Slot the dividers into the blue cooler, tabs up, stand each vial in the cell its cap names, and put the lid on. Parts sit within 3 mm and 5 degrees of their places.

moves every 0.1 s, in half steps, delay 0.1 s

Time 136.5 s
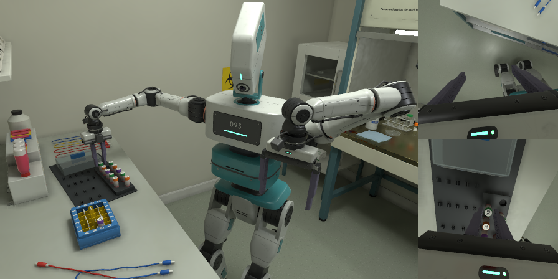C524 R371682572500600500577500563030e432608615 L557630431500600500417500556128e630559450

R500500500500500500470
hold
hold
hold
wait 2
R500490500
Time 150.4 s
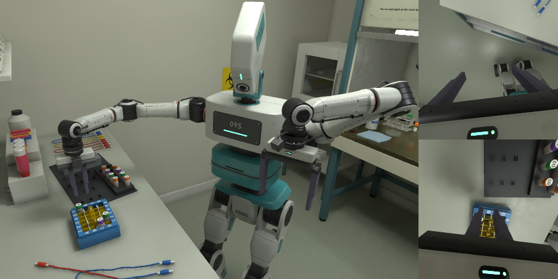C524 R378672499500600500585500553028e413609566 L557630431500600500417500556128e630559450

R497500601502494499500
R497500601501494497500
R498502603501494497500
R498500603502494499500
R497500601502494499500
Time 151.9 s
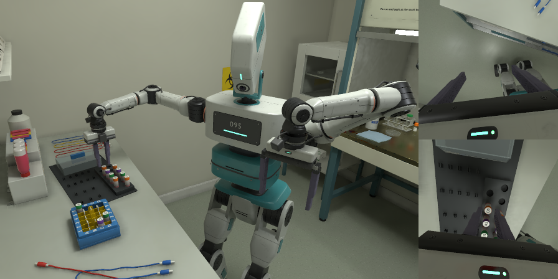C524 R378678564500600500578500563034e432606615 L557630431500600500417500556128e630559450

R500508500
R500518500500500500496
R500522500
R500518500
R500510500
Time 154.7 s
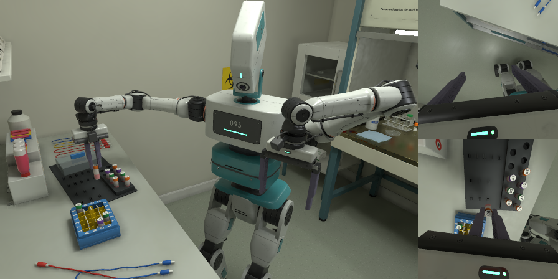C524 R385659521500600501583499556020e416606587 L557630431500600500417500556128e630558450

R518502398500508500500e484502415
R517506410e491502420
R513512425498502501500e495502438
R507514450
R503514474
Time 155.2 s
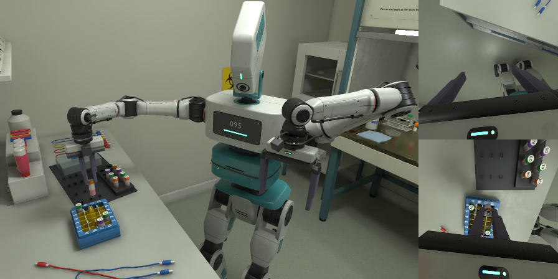C524 R389660495501600501586499551020e413607565 L557630431500600500417500556128e630559450

R502510490
hold
hold
R501512502
R499524503
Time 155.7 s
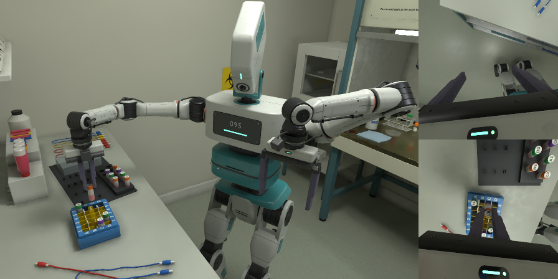C524 R390662492500600500586500551020e413607562 L557630431500600500417500556128e630559450

R498538501
R500546500
R500554500
R500554500
R500544500
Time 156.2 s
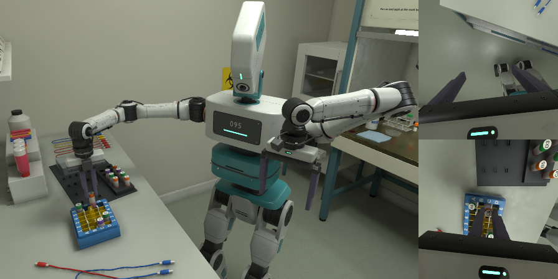C524 R390673492500600500586500551020e413611563 L557630431500600500417500556128e630559450

R500532500500500500510
R500516500500500500508
hold
hold
hold
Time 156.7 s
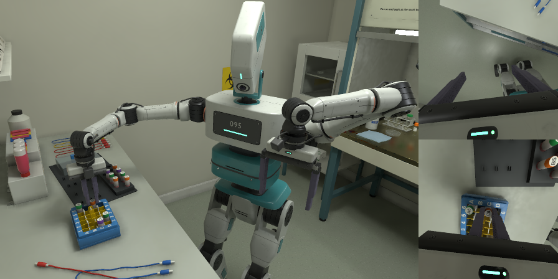C524 R390680492500600500586500551020e413613563 L557630431500600500417500556128e630559450

R500500500
hold
hold
R500490500
R500476504
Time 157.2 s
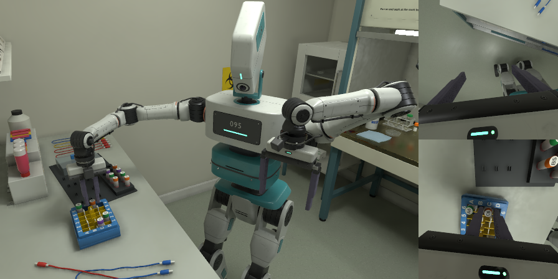C524 R390680492500600500586500551028e413613563 L557630431500600500417500556128e630559450

R500464522
R500462547500500500506
R498472576500498500500
R500486598500494500500
R500496608500492500500
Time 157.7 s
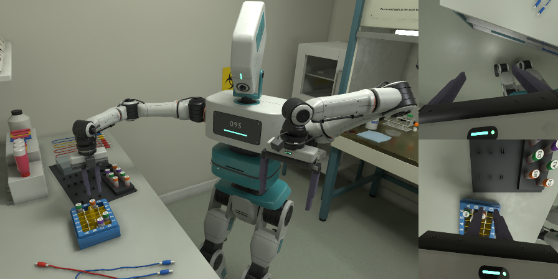C524 R390672502500600500586500552028e413611573 L557630431500600500417500556128e630559450

R499498609502492499500
R498500607502492499500
R498500607501494497500
R499500609501494497500
R499500609500492500500
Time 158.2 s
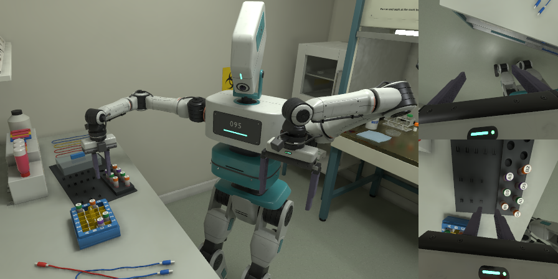C524 R390672528499600500582500557034e421607600 L557630431500600500417500556128e630559450

R500504608500492500500e552488577
R500508606502494499500e555494569
R499514591502496499500
R499522573
R500524547502498499500
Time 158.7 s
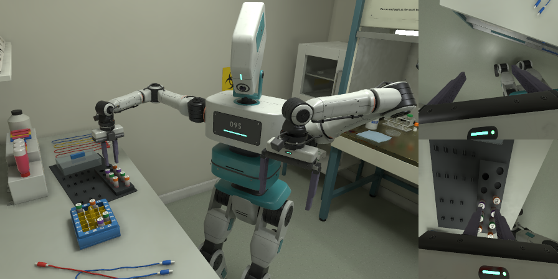C524 R390673558500600500578500562034e436604619 L557630431500600500417500556128e630560450

R498520523
R500514509
hold
R500500500
hold
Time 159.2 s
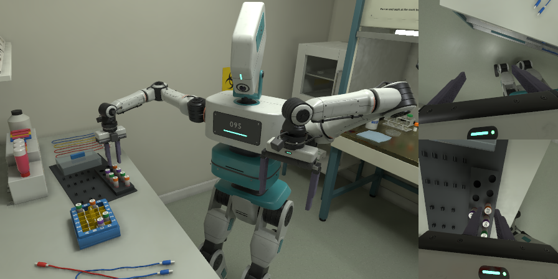C524 R390678567500600500577500563034e439603622 L557630431500600500417500556128e630560450

hold
R500508500
R500518500500500500496
R500522500
R499518498
R500510500
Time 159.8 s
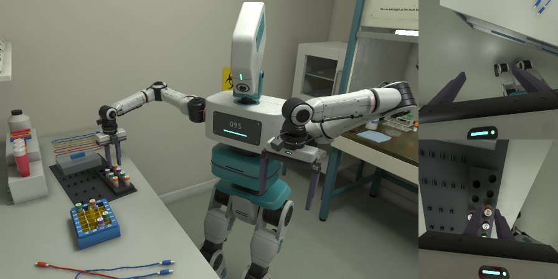C524 R390681567500600501578499563034e439603622 L557630431500600500417500556128e630560450

R500504500
hold
R500500500500500500470
hold
hold
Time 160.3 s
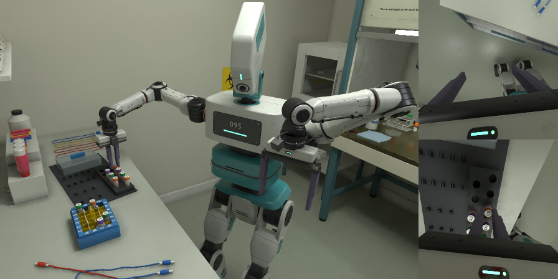C524 R390682566500600500578500563020e439603622 L557630431500600500417500556128e630560450

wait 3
R500490500
R500474500
R500450500
R501430497
R503418479e489510492
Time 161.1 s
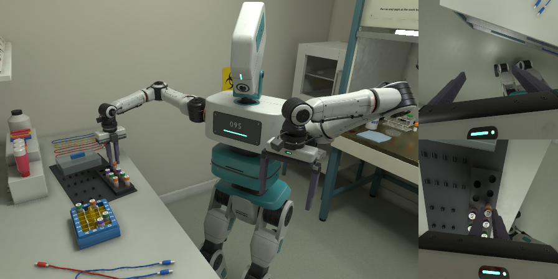C524 R390676566500600500578500563020e439602622 L557630431500600500417500556128e630560450

R505418454
R504440425500502500500
R507470404500506500500
R510490391500506500500
R510498389500504500500
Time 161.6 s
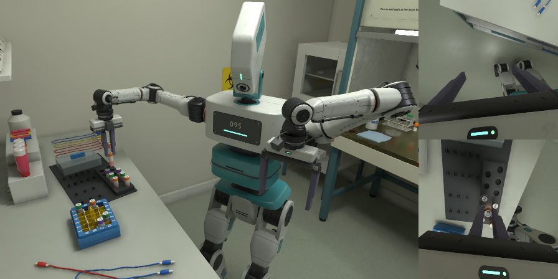C524 R391659551500600500579500562020e431605614 L557630431500600500417500556128e630559450

R510500391500504500500
R510500391498506501500
R510500391498506501500
R508500390498504501500
R508500390498504501500e474502404
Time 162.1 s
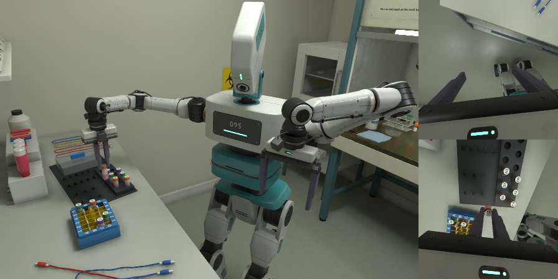C524 R393659521500600501582499558020e417608590 L557630431500600500417500556128e630559450

R510500389500506500500
R510500391498506501500
R510502391498504501500
R509502392498504501500
R509504394498504501500
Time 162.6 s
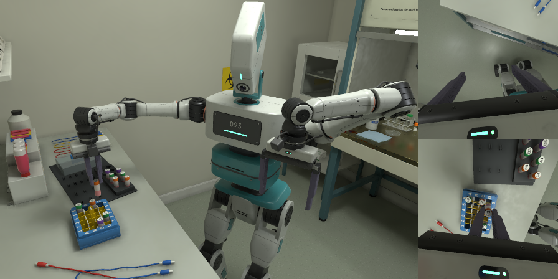C524 R395659491501600501584499554020e413609562 L557630431500600500417500556128e630559450

R508508405499504503500
R506512420
R504514447
R502516472
hold
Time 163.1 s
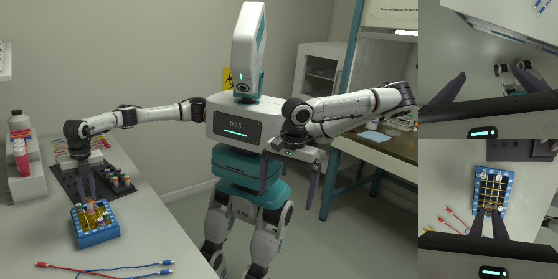C524 R397661468500600501586500551020e417608539 L557630431500600500417500556128e630559450

R499504498
hold
hold
R500510500
R500524500
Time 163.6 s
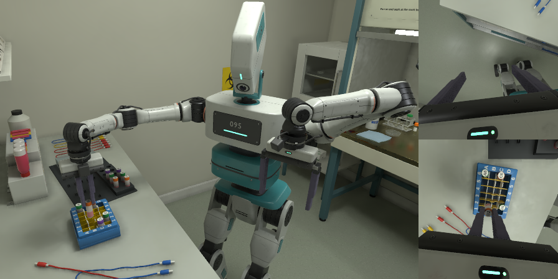C524 R397663467500600500586500552020e417609538 L557630431500600500417500556128e630559450

R500538500
R500546500
R500552500
R500554500
R500546500
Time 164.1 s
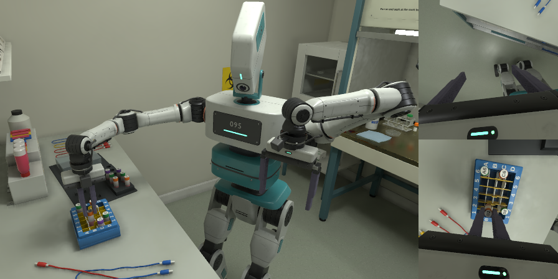C524 R397674467500600500586500552020e417613538 L557630431500600500417500556128e630559450

R500532500500500500510
R500516500500500500508
R500504500
hold
hold
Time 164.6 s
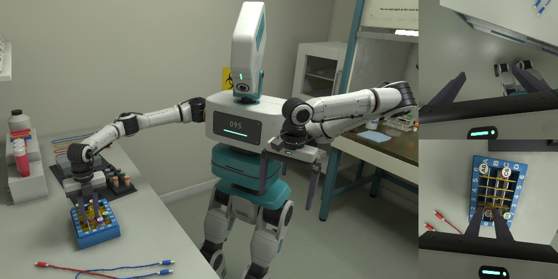C524 R397680467500600500586500552028e417616539 L557630431500600500417500556128e630559450

hold
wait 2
R500488500
R500476504
R496464524
R492460548500500500506
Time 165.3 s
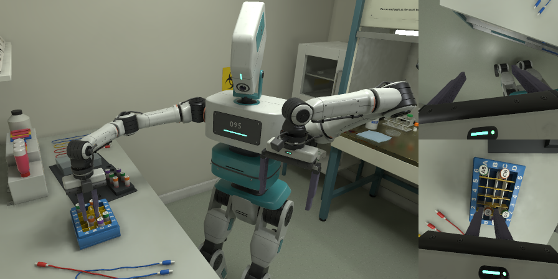C524 R397677467500600500586500552028e417615539 L557630431500600500417500556128e630559450

R488472578499498498500
R484486601499496498500
R482496611502494499500
R483500610502494499500
R483500610502494499500
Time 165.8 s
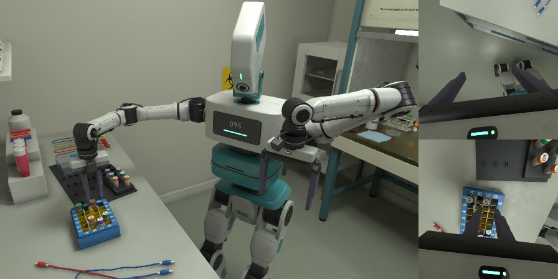C524 R394672492500600500584500554034e413613561 L557630431500600500417500556128e630559450

R482500612502494499500
R484502611502494499500
R483502610500494500500
R483500608499494498500
R482500611501494497500
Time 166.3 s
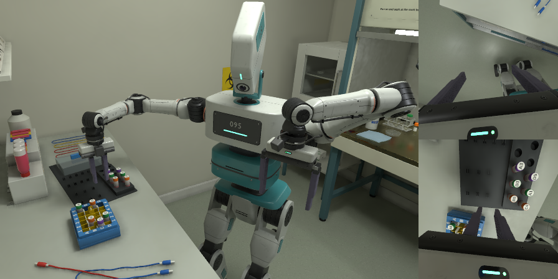C524 R389672522499600500581501559034e417610589 L557630431500600500417500556128e630559450

R483502610502494499500
R483506608
R485514595502496499500
R488522577e530492545
R492524548e522496527
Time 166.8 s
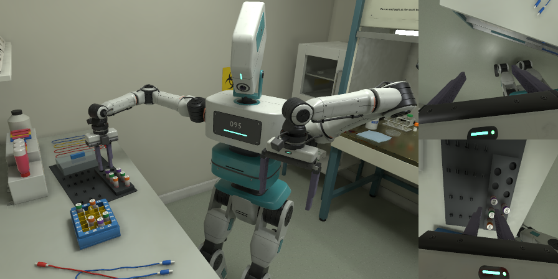C524 R385674550500600500578500563034e428604610 L557630431500600500417500556128e630559450

R496520524e510496513
R498514510e502500504
hold
hold
hold
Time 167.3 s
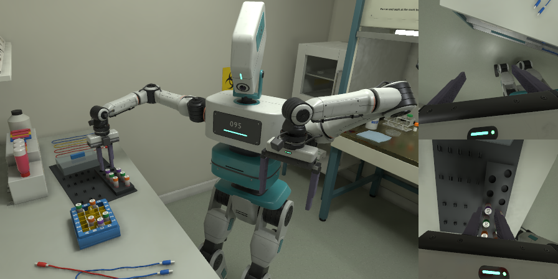C524 R385678555500600500578500563034e431604614 L557630431500600500417500556128e630559450

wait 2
R502508499
R501518497500500500496
R499522498
R500518500
R501512502
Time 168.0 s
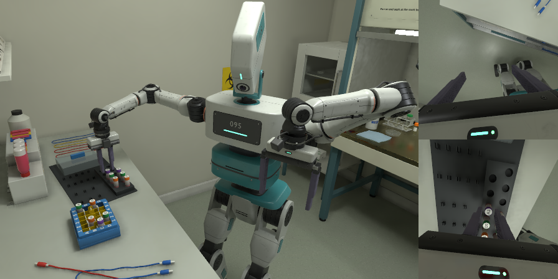C524 R385681555500600500578500563034e431604613 L557630431500600500417500556128e630559450

hold
R500500500
R500498500500500500470
hold
R500500500
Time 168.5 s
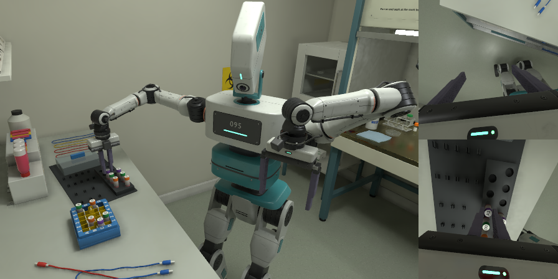C524 R385682555500600501578499563021e431604613 L557630431500600500417500556128e630559450

hold
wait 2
R500488500
R500474500
R500450500
R500428496
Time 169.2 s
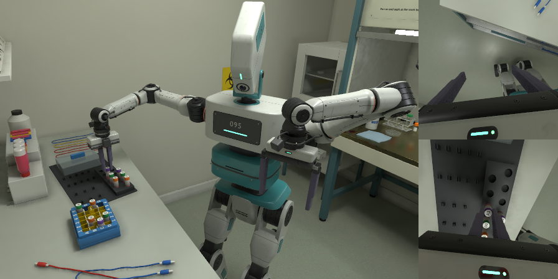C524 R385678555500600500578500563020e431604614 L557630431500600500417500556128e630559450

R505414482
R509414463
R517442432500504500500
R522474406500506500500
R522494392500504500500
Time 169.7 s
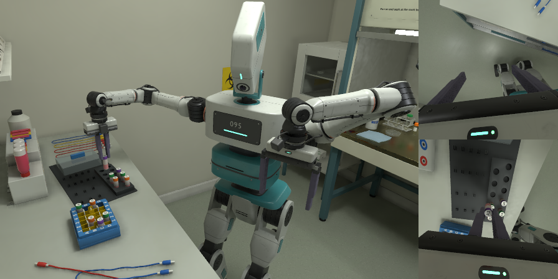C524 R387659544500600500579500561020e427605609 L557630431500600500417500556128e630559450

R519498391500504500500
R517500390500506500500
R512500390498506501500
R510502389498506501500
R505500389498506501500e482506400
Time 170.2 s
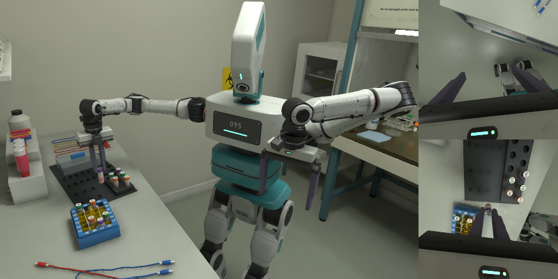C524 R391658514500600501582500557020e416609585 L557630431500600500417500556128e630559450

R501500389500506500500e489496397
R499500390498504501500e496496393
R494500390498504501500
R492502393498506501500
R490506403499506503500
